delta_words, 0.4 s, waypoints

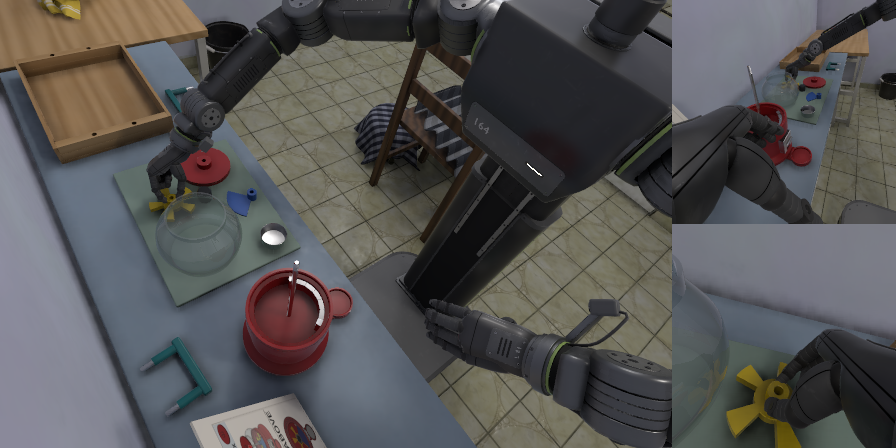R -252 704 539, 14 91 -39, -94 0 -33, 7, tips 13 25 104, 13 52 105, 5 37 58, -8 34 52, -17 33 47. L 265 487 213, 12 82 56, 98 0 -22, 81, tips 13 10 103, 18 -89 104, 3 -90 105, -11 -90 102, -24 -88 86. Base. Camera 1528, 13 80 58, 99 -16 0

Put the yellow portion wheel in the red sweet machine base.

R right 54 up 67 away 39 ccw 1 close 7t501515496i502486495m500500496r500500497l500500498 L right 0 B500500500
